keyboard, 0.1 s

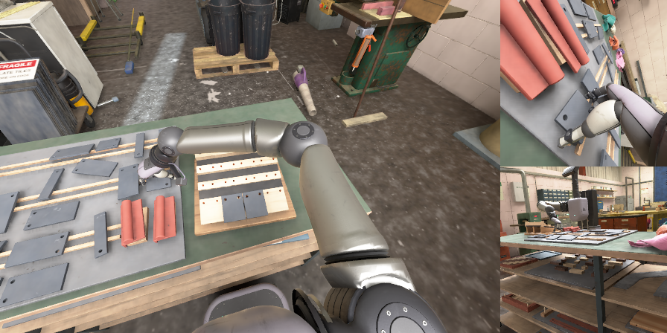R -283 497 324, -6 97 22, -97 -1 -23, 56, tips 12 -7 104, 12 86 105, 5 37 62, -8 33 55. Base. Head -14 53. Camera 1344, 0 80 61, 100 0 0

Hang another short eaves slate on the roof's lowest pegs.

> x5 thumb 0 6 0 index 0 -6 0
